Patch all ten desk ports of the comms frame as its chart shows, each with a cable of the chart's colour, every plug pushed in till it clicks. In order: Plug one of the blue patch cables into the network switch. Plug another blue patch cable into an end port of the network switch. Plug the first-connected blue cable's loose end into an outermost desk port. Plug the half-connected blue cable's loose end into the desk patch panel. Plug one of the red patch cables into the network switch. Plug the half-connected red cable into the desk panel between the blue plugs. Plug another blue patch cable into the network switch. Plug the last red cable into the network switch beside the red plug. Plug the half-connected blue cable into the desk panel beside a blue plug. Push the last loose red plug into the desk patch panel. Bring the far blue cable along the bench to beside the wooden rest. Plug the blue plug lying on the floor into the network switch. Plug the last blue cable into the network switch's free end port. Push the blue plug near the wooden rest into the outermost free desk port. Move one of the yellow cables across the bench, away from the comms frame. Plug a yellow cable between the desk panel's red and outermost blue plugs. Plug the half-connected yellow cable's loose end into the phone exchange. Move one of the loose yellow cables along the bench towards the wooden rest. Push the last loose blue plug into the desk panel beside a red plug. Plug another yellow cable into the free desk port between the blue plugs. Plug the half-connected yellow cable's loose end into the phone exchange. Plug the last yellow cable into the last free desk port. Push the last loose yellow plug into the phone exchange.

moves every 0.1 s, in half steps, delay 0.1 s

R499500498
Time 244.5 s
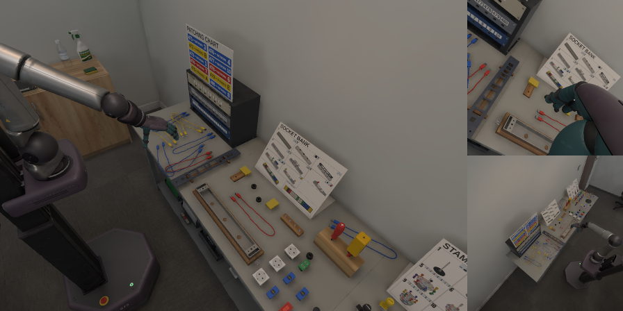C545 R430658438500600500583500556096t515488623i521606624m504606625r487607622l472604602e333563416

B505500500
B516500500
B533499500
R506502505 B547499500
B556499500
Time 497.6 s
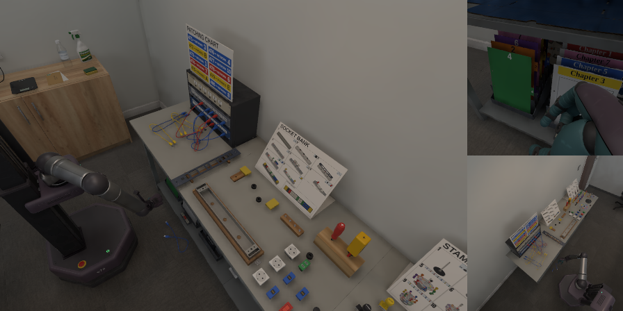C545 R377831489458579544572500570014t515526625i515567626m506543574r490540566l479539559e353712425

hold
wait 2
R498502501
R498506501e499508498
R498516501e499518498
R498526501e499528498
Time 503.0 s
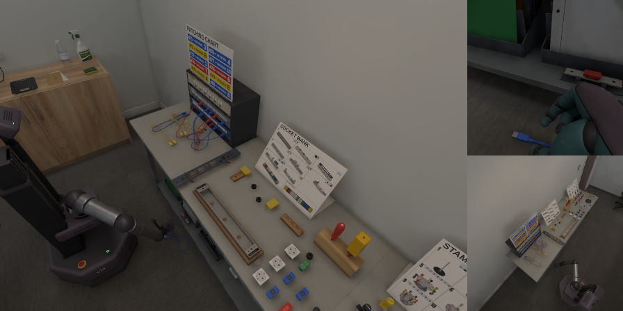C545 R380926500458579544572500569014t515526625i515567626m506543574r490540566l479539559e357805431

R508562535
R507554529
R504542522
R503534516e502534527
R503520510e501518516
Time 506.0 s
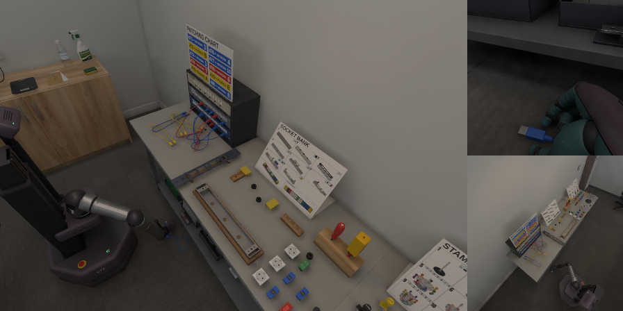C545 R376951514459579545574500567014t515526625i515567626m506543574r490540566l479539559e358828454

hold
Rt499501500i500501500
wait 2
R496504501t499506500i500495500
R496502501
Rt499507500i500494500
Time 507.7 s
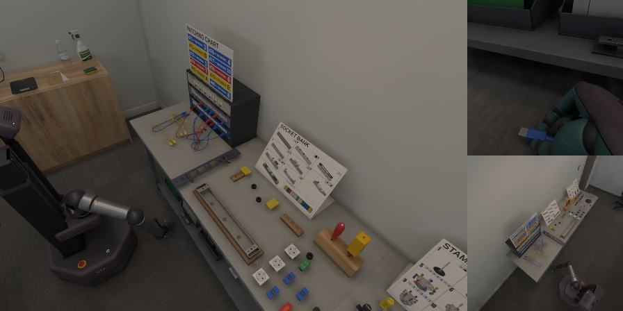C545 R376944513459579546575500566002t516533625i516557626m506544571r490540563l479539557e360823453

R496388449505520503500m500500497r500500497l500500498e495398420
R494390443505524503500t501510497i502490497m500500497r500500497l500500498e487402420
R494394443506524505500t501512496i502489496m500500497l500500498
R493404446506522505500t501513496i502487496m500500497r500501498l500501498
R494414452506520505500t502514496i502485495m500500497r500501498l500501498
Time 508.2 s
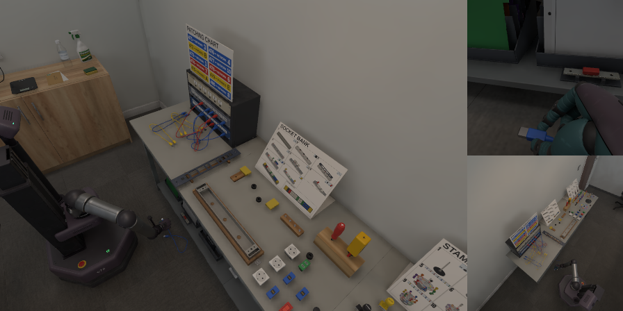C545 R375921502466577554585500553002t516533625i516557626m507544567r490540559l479540553e359802436

R495426460505518503500t502515495i503484494m500500497
R496438466504514501500t502516495m500501498r500501498l500501499
R496450472502510501500t501512497i502488496m500501498l500501499
R498462478502508501500t501508498i500493497m500501499r499502499
R499476488m500500501
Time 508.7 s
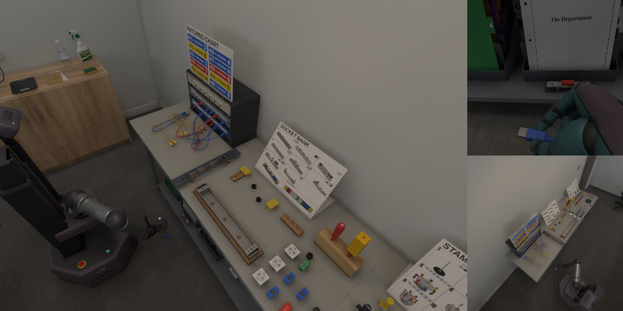C545 R374907495472575560590500543003t516533625i517557626m507545563r490542556l478542551e353788425

Ri501492497r500501501l501500501
Rl501499501
hold
hold
hold
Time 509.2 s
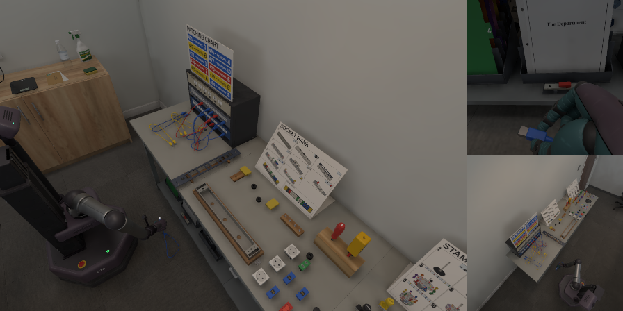C545 R374905493472574561591500541003t516533625i516557626m507545564r490543557l479541552e352785424

hold
R500494500
R500486500e500488500
R500476500e500478500
R498466501e500468500
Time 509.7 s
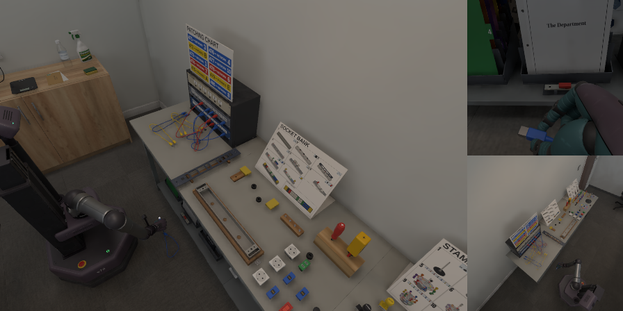C545 R375903494472574561591500541003t516533625i516557626m507545564r490543557l479541552e352783424

R498458501e500460500
R498448501e500450500
R500440500e498440499
R500440500e498442499
R500444500e498446501
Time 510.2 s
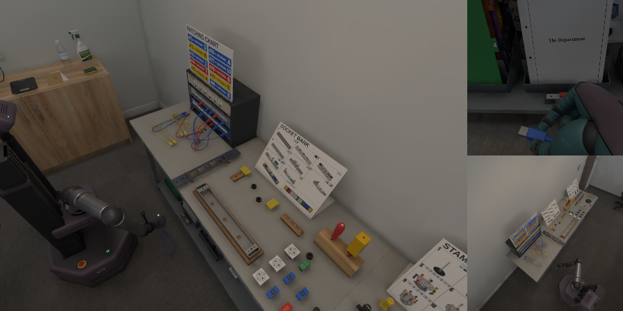C545 R374893494472574561591500541003t516533625i516557626m507545564r490543557l479541552e352775424

R500450500e500452500
R500450500e500450500
R500450500e500452500
R498452501e500452500
R498452501e500454500
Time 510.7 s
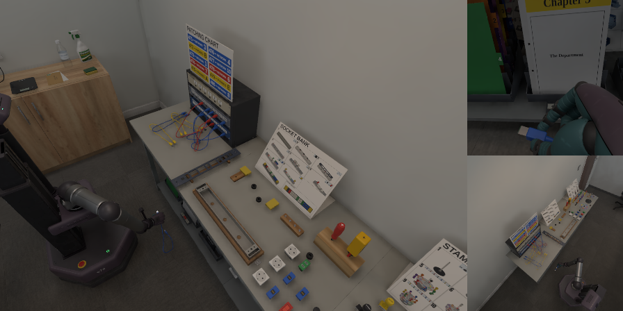C545 R375882494472574561591500541003t516533625i516557626m507545564r490543557l479541552e351764424

R498452501t502508498m500500501e500454500
R500452500e500452500
R499452498e500452500
R499452498e500452500
R500450500e500452500
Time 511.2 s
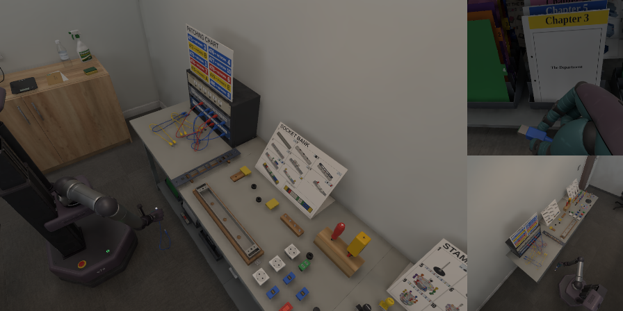C545 R374872493472574561591500541003t517533625i516557626m507545565r490543557l479541552e351754424

R498450501e500452500
R498450501e500452500
R498450501e500452500
R500452500e500452500
R500454500e500456500
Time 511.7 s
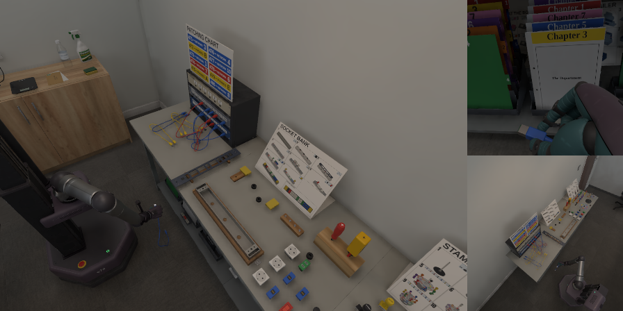C545 R374862493472574561591500541003t517533625i516557626m507545565r490543557l479541552e351743424

R500456500e500456500
R498458501e500458500
R498456501e500458500
R498456501e500456500
R500456500e500456500
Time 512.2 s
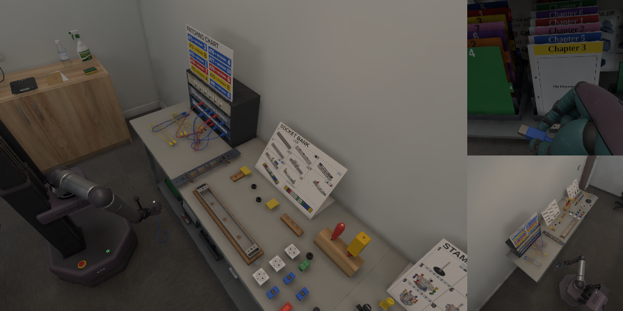C545 R374852494472574561591500541003t517533625i516557626m507545565r490543557l479541552e351734424

R500456500e500458500
R500458500e500458500
R498458501e500460500
R498458501e500460500
R498458501e500460500
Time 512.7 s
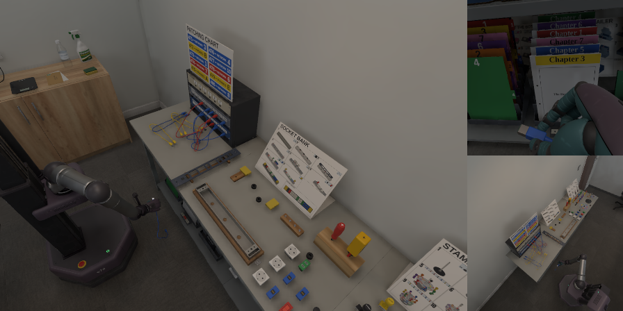C545 R375843494472574561591500541003t517533625i516557626m507545565r490543557l479541552e351725424

R498456501e500458500
R500456500e500456500
R498456499e500458500
R499458498t499508498e502460499
R498464501e502464499
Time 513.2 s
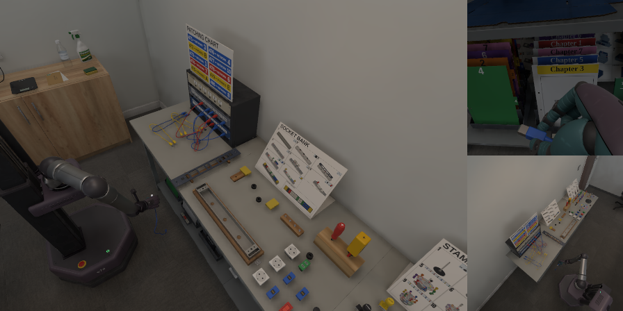C545 R375834493472574561591500541003t517533625i516557626m507545565r490543557l479541552e351716424

R500472500e502472499
R498482501e502482499
Re502490501
hold
hold
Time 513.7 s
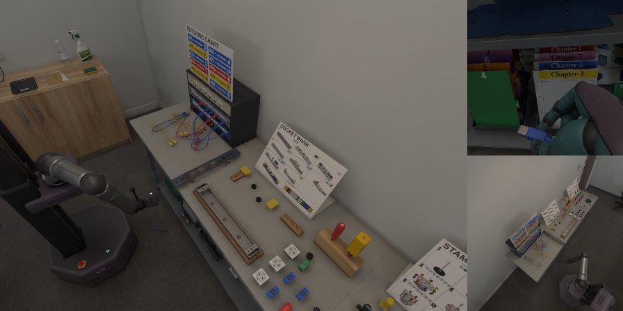C545 R374830493472574561591500541003t516533625i516557626m507545565r490543557l479541552e352710424

hold
hold
hold
R498492501
R498486501e498488499
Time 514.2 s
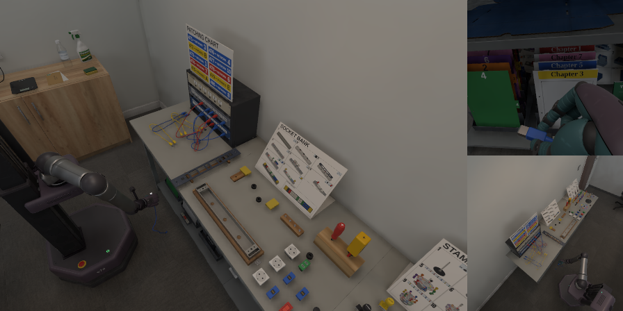C545 R374830493472574561591500541003t516533625i516557626m507545565r490543557l479541552e352710424

R500476500t501508498e499478498
R500466500e499468498
R500456500e500456500
R498448501e498448501
R498442501e498444501
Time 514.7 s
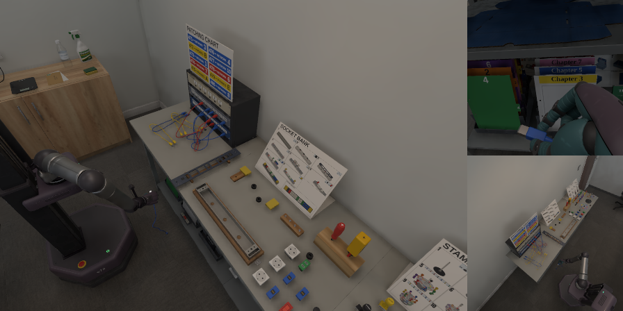C545 R375823493472574561591500541004t517533625i516557626m507545565r490543557l479541552e352705423

R498440501e498442501
R498444501e500446500
R498446501e500446500
R498446501e500446500
R499448498e500450500
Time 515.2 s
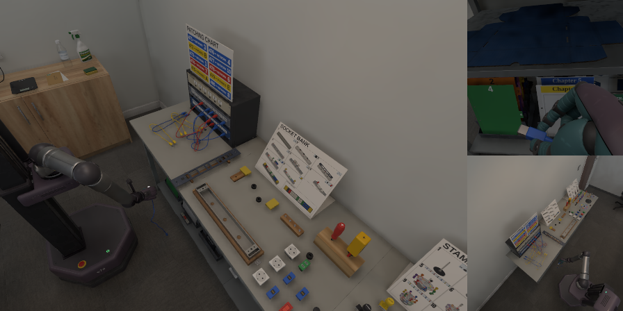C545 R374811494472574561591500541004t517533625i516557626m507545565r490543557l479541552e352693424

R498448499e500448500
R498446499e500448500
R498446501e500448500
R498448501e500450500
R500450500e500452500
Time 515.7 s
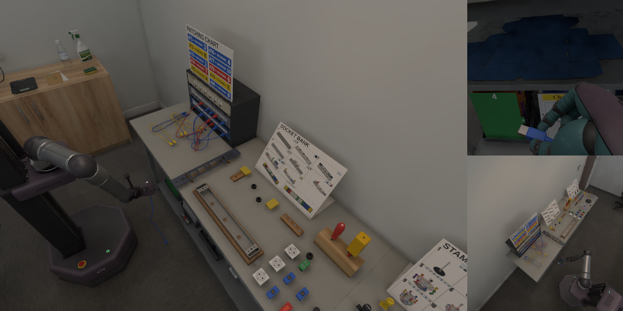C545 R374800493472574561591500541004t517533625i516557626m507545565r490543557l479541552e352682424

R498452501e500452500
R498450501e500452500
R498450501e500452500
R498450501e500452500
R498450501e500452500
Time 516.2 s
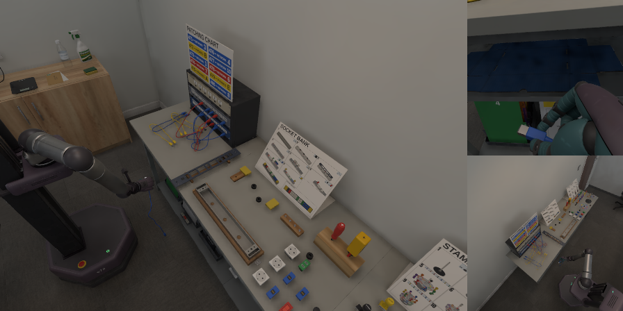C545 R374790493472574561591500541004t517533625i516557626m507545565r490543557l479541552e352671424

R498452501e500452500
R498452501e500452500
R498452501e500454500
R498450501e500450500
R498448501e500448500
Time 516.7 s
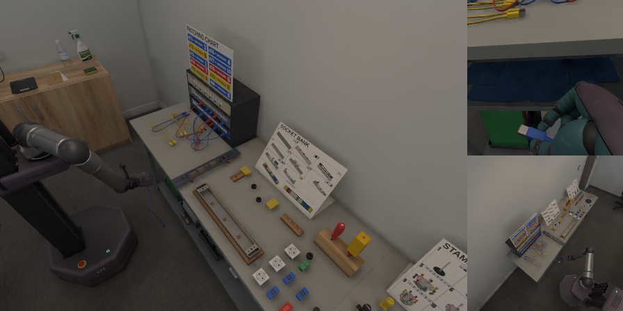C545 R375779494472574561591500541004t517533625i516557626m507545565r490543557l479541552e352661424

R498448499e500448500
R498448499e500450500
R498448499e500450500
R500448500e500450500
R500448500e500450500
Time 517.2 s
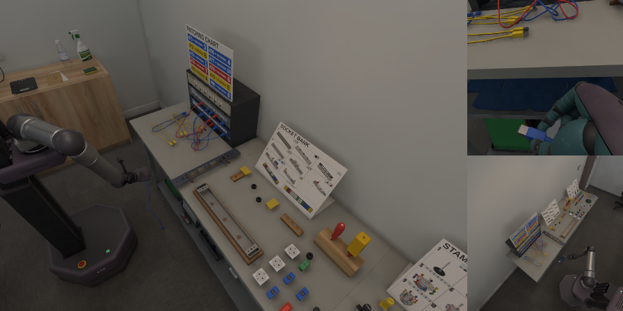C545 R374768493472574561591500541004t517533625i516557626m507545565r490543557l479541552e352650424

R498450501e500452500
R498452501e500452500
R498456501e500456500
R498462501e502462499
R498470501e502470499
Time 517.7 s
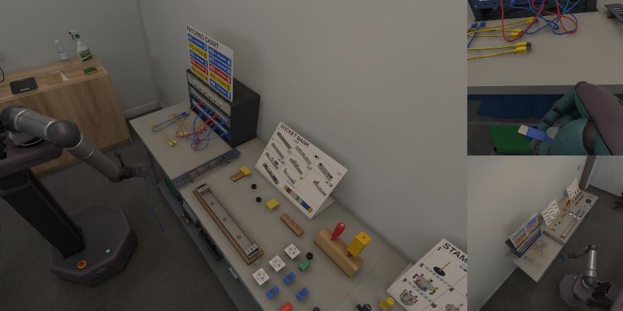C545 R375758493472574561591500541004t517533625i516557626m507545565r490543557l479541552e352640424

R498480501e502480499
Re502492501
hold
hold
hold
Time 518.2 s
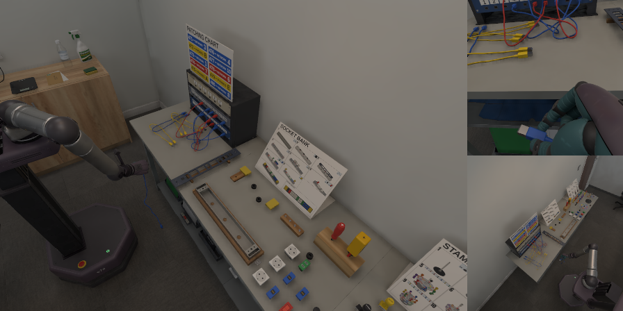C545 R375755494472574561591500541004t517533625i516557626m507545565r490543557l479541552e352636424

hold
hold
Re502496508
R496498499e519486542
Re534480582
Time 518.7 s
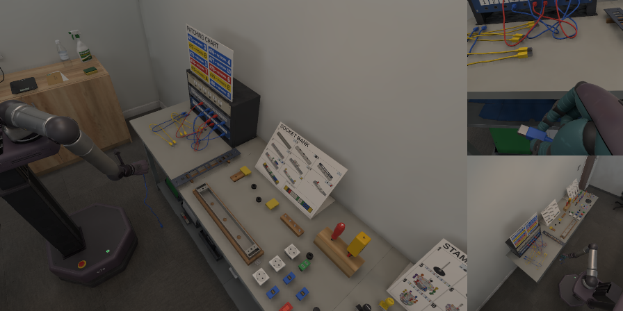C545 R375755494472574561591500541004t517533625i516557626m507545565r490543557l479541552e352636424

Re542476607
Re539482618
Re533490620
Re527496628
R498498501e521504629
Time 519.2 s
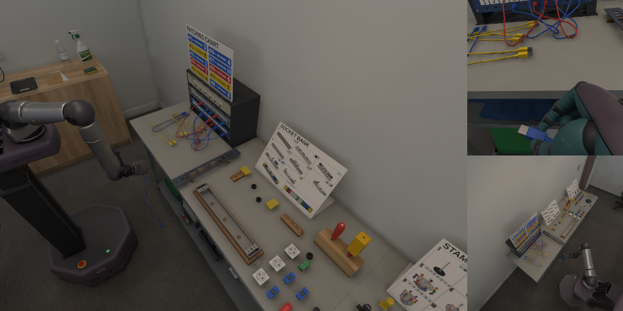C545 R374755493472574561591500541004t517533625i516557626m507545565r490543557l479541552e360632445

Rt501509497e515514629
Rt502511497i502490497m500500499e508520627
Rt501509498i501492498e502530620
Rt501510497i501490497e495538624
Rt501511497i502488496m500500499r500500499l500501499e489546618
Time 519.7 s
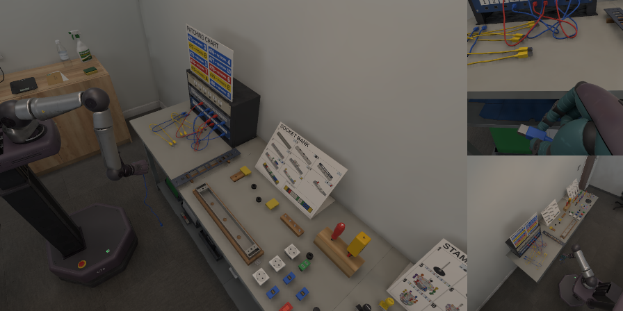C545 R375755493472574561591500541003t517533625i516558626m507545564r490543557l479541552e363635472

Rt501513496i502486495e482556616
R498500501500502500500t501514495i503485494e474562612
Rt500512496i502486495e466572612
Rt501514496i503485495
R499486498500502500500t501516495i503484494
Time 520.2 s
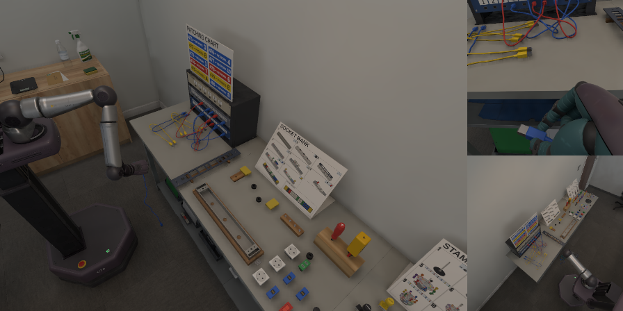C545 R375755493472574561591500541003t517533625i516557626m507545563r490543556l478542551e358647497

R501466496502504499500t501515495i503485494
R506436492504510501500t501511497i501489496m500500499r499501499e478486546
R506412492504514501500t500508498i500492497r499500500e476468545
R508392491505518503500m500500501l500500501e474442541
R510378491507522502500t501510497i501490496e481406514
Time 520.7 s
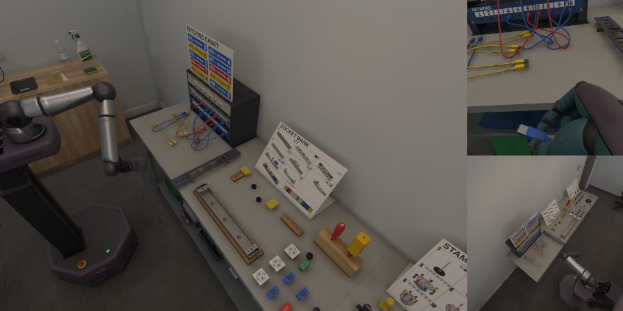C545 R376744493476573564594500535003t517533625i516557626m507545563r490543556l478542551e354647506

R509372487509524502500t501508498i501492498e478394509
R511370488509526502500e471390502
R509368489509530502500t500508498i501492497r500500501l501499500e461388503
R509368489509532502500t500509497i501490496e450384506
R507368490509534502500t500508498i501492497e440384507
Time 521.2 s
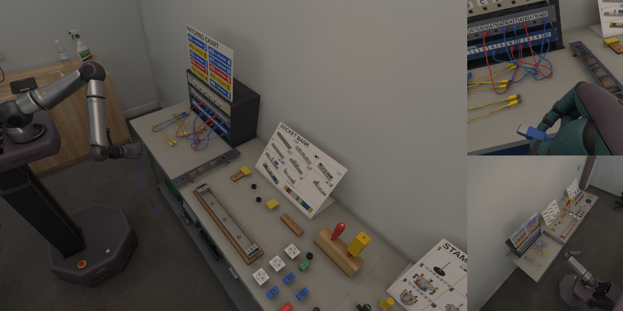C545 R379717491489569571599500516003t517533625i516557626m507545564r489543557l478541552e349625508

R510370491511536501500e427382507
R508370491511538501500e412382507
R508370491510540499500m500500501e395382506
R508368491510540499500l500500501e378382504
R508368493510542497500t500510497i501491497e360386499
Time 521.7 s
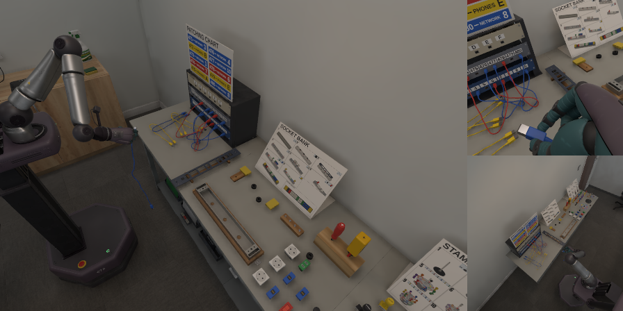C545 R382688489509564576599500488004t517532625i516557626m507545565r490543557l478541552e332599510

R508370493510542497500t501511497i502489497m500500499r500500499l500501500e343392490
R507370496510540497500t500510497i501491497e327400478
R507374496508538498500t501511497i502489496l500500499e323414464
R507380494508536498500t501512496i502487495m500500499e336446479
R507384494507534496500t501514496i503486495r500501499e355480511
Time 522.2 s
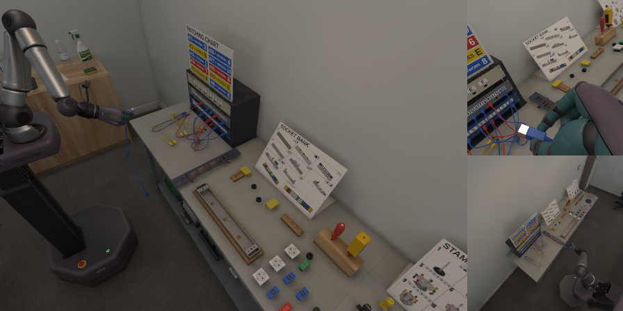C545 R385660488533559574591500459003t517533625i516557626m507545564r490542557l478542552e298576507

R505382496505534496500t501516495i503485494e368512539
R506376500505532494500i503484494
R507370502505532494500
R506368500507532494500t501516495
R506370500505530494500
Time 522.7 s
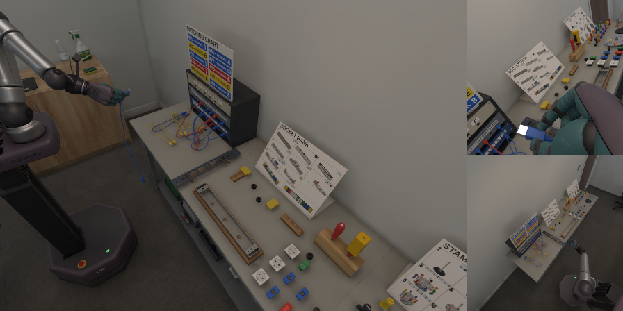C545 R387634487552555565578500438003t517533625i518557626m507545563r490543556l478541551e270577512

R504378499505528494500
R504392499503526497500
R504406499503522497500t502514495i501485494e488540543
R504422499503520497500t502515495e498534536
R504436499503516497500
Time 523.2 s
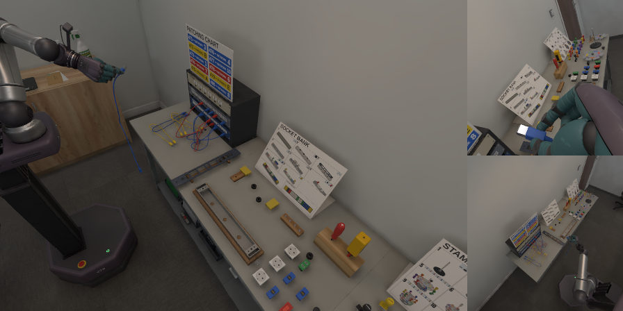C545 R388610487565552555565499424003t517533625i517557626m507545563r490543556l478541551e260587524

R503450497503512497500t501510498i501490497m500500499l501501499
R503464497502508499500t500507498i501492497m499500500l501500500
R501478496t500508498m500500501r500499501
hold
Ri501492498m500500501l500500501
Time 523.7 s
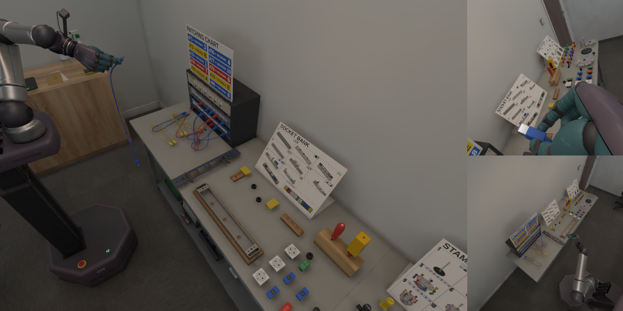C545 R389601487570550551559500419004t517532625i516557625m507545563r490543557l478541551e261591528

hold
hold
hold
R501500496
R500500494
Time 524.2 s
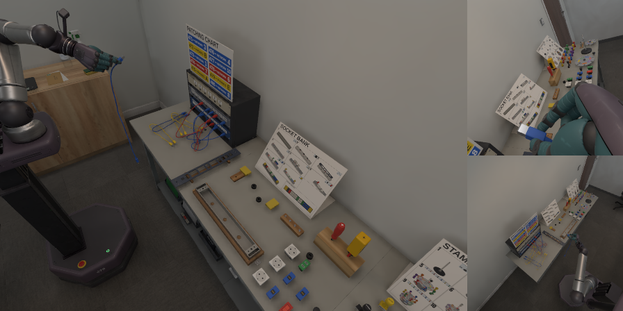C545 R389601487570550551559500419003t517533625i516557626m506545564r490542557l478541552e261591529

R500500492
hold
R500500494
hold
hold
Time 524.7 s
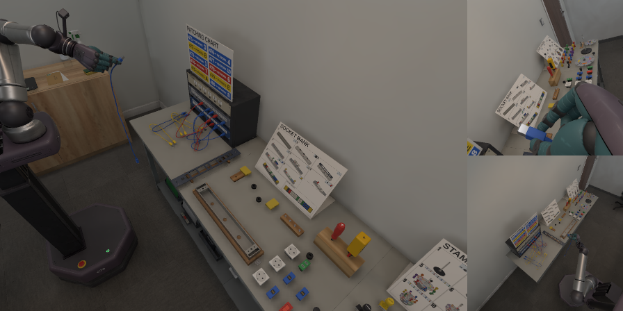C545 R389601487570550551559500419003t517533625i516557626m506545564r490542557l478541552e261591528

hold
hold
hold
hold
B504500500
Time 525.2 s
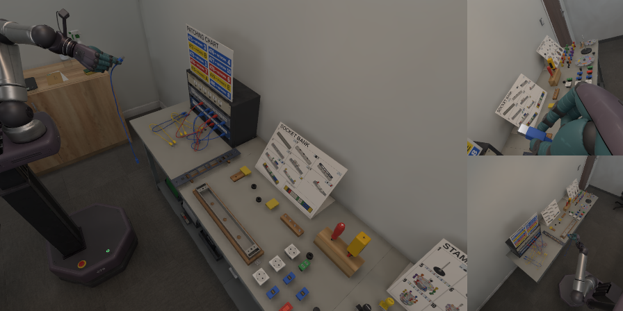C545 R389601487570550551559500419003t517533625i516557626m506545564r490542557l478541552e261591528

B514501500
B528503500
B542505499
B553506499
B560506499
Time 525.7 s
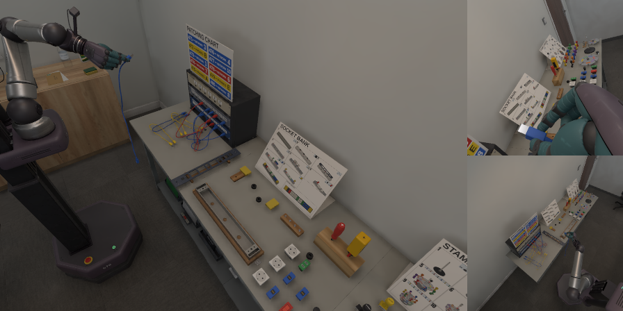C545 R398601494570550551559500419003t517533625i516557626m506545564r490542557l478541552e269591534

B562506499
B560506499
B554505499
B545504500
B532503500
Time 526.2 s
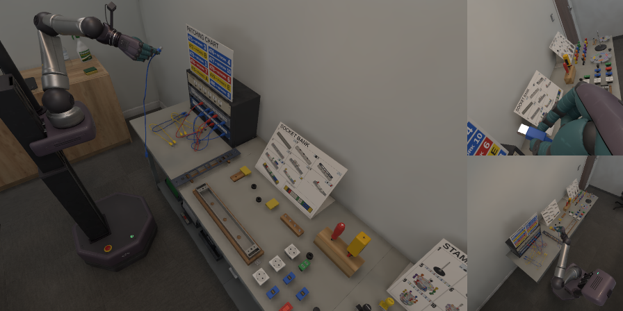C545 R422601514570551550558500419003t517533625i516557626m506545564r490542557l478541552e293591554

B517502500
hold
hold
hold
hold
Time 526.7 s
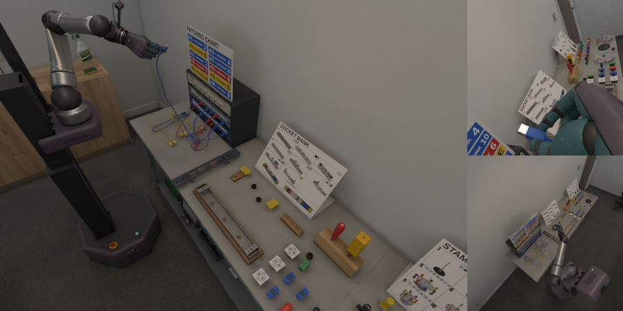C545 R426601517570550551558500419003t517533625i516557626m506545564r490542557l478541552e299591559

hold
hold
hold
Rt499508498i501491497m500500501
hold
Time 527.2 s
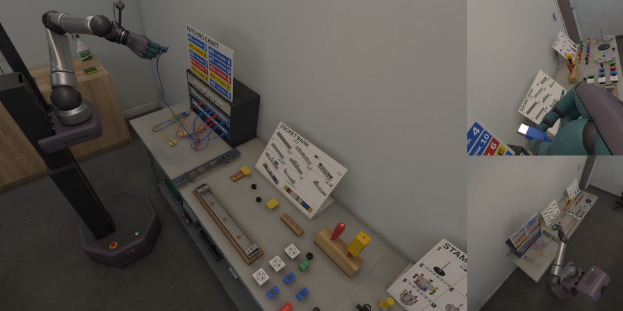C545 R427601517570550550558500419003t517533625i516557626m506545564r490542557l478541552e299591559

hold
hold
hold
hold
hold
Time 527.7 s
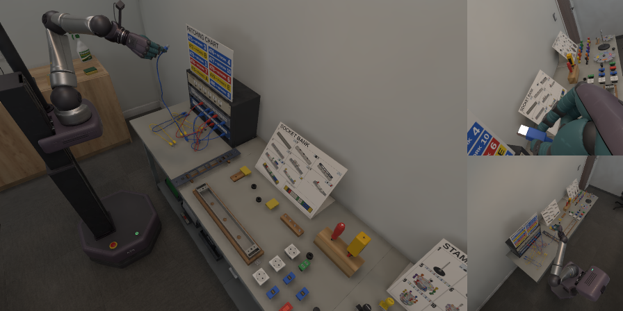C545 R427601517570550550558500419004t516532625i516557626m506545565r490542557l478541552e299591559

hold
hold
hold
hold
hold
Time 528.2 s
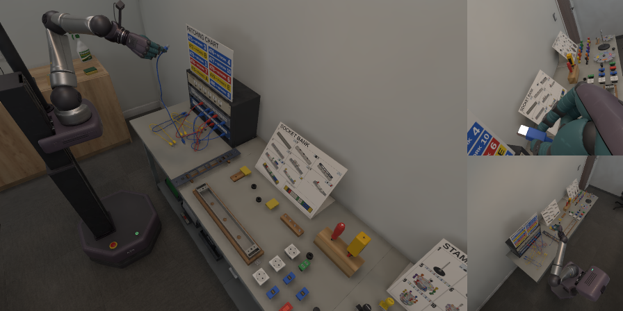C545 R427601517570550550558500419004t516532625i516557626m506545565r490542557l478541552e299591559

hold
hold
hold
hold
hold
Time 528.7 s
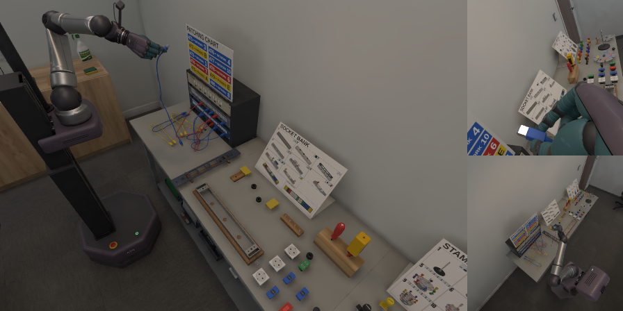C545 R427601517570550550558500419004t516532625i516557626m506545565r490542557l478541552e299591559

hold
hold
hold
hold
hold
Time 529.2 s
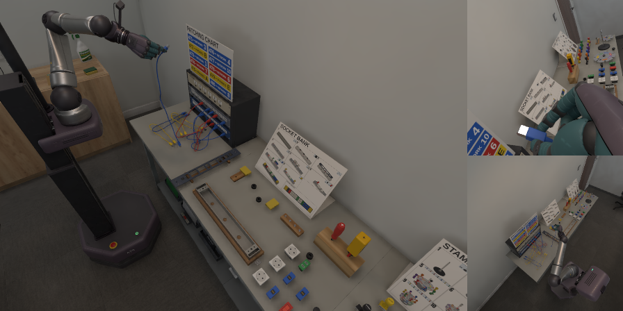C545 R427601517570550550558500419004t516532625i516557626m506545565r490542557l478541552e299591559

Rt501508498
hold
hold
hold
hold
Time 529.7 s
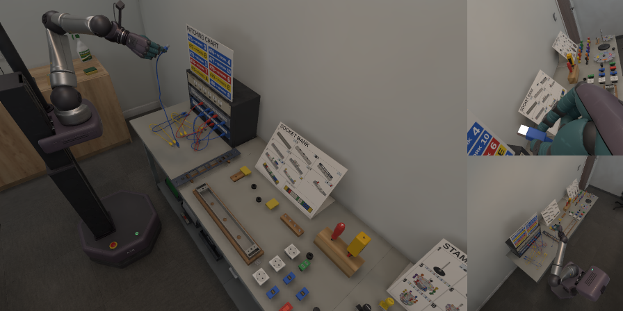C545 R427601517570550550558500419004t516532625i516557626m506545565r490542557l478541552e299591559

hold
hold
hold
hold
hold
